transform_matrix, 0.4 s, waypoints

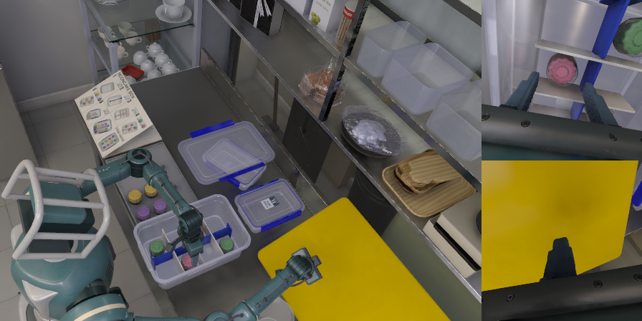R 758 -276 153, 62 17 -76, 0 97 22, 0. L 413 -20 90, 0 -2 -100, 1 100 -2, 66. Base. Camera 55 -693 1508, 40 52 -76, 86 -49 11
right matrix: -0.783 0.002 0.621 0.758 0.141 0.974 0.175 -0.276 -0.605 0.225 -0.764 0.153; gripper: 0.000
left matrix: -1.000 0.006 0.000 0.413 0.006 1.000 -0.015 -0.020 0.000 -0.015 -1.000 0.090; gripper: 0.066
base: 0.000 0.000 0.000

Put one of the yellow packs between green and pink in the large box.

right matrix: -0.784 0.002 0.621 0.758 0.141 0.974 0.175 -0.276 -0.605 0.225 -0.764 0.152
left matrix: -1.000 0.006 0.001 0.413 0.006 1.000 -0.015 0.025 -0.001 -0.015 -1.000 0.158; gripper: 0.080
